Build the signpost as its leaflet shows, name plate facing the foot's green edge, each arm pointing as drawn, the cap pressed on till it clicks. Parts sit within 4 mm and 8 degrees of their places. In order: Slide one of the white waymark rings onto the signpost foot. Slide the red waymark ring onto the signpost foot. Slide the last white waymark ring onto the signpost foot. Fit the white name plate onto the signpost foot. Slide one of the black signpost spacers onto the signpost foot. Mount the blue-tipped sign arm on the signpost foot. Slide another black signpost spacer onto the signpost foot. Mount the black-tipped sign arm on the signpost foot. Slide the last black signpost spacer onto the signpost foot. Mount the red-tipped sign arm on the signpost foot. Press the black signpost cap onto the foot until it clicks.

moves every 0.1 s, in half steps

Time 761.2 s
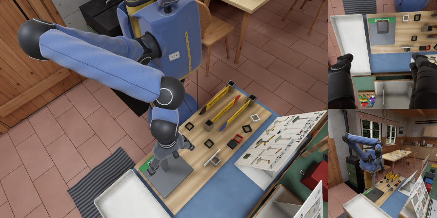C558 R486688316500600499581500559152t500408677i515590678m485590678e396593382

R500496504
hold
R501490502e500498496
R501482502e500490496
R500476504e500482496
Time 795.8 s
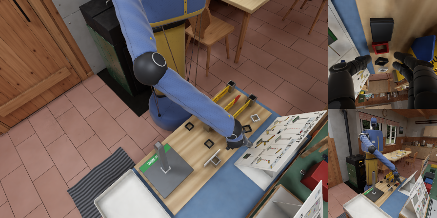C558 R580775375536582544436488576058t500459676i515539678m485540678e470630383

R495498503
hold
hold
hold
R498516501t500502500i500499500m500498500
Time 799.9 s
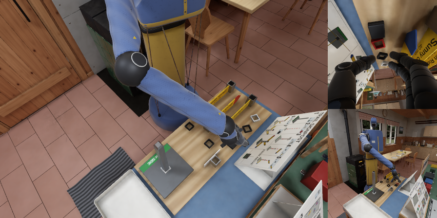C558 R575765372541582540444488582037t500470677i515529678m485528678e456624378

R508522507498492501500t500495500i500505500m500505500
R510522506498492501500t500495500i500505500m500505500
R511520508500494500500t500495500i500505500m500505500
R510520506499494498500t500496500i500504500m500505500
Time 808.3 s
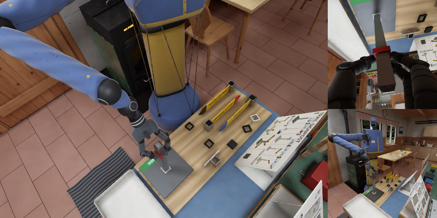C558 R472710330537584461586485550031t500471677i515530678m485519677e344596404

R497592504i500493499e528546480
R497592504t500505499i500491498
R499594503t500506499m500499500
R499594503t500507498i500489497m500498499e532552480
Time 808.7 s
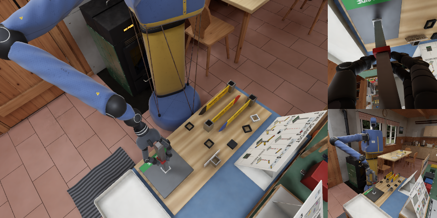C558 R472734330537584461585485550031t500471677i515530678m485518677e348606401

R497592504t500508497e537550479
R497592504t500509497i500488497m500497499e539554480
R497594504t500510497i500487496e539552480
R497594504
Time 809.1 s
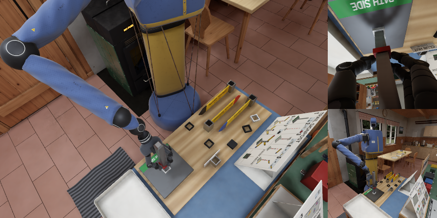C558 R472753330537584461585485550030t500472677i515530678m485517676e354616398

R497590504
R497584504
R497566504e537544488
R497544504t500507498i500490498m500499500e533530489
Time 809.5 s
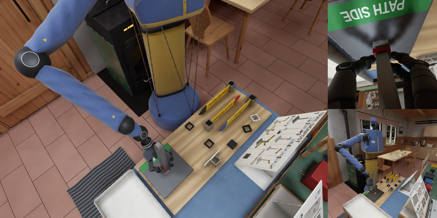C558 R472772330538584460585485550029t500472677i515530678m485516676e359626397

R497520504t500502499i500497499m500499500e523520492
R497504504t500499500i500501500m500501500e517512493
Rt500498500i500502500m500502500e514504492
Rt500497500i500503500m500504500
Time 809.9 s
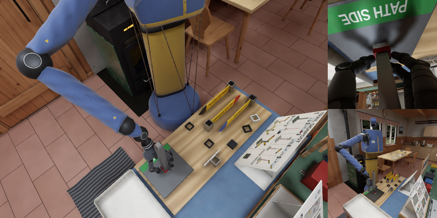C558 R472774331538584460586485550033t500470677i515532678m485518677e361628397

Rt500496500i500504500m500504500
Rt500489500i500511500m500520501
Rt500491500i500507500m500523501
Rt500494500i500503500m500518501
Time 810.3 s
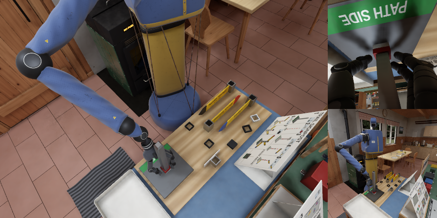C558 R472774331538584460585485550053t500461677i515540678m485533678e360628397

Rm500506500
hold
Rm500498500
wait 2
R477488524t500499500i500501500m500501500
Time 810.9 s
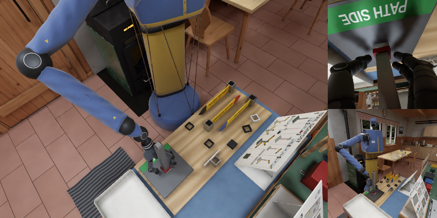C558 R471773331538584460585485550057t500460677i515539678m485539678e360628397

R460476550t500498500i500502500m500502500
R467468564501502497500
R496468566499506498500t500498500e483490510
R542474561500508500500e522500485
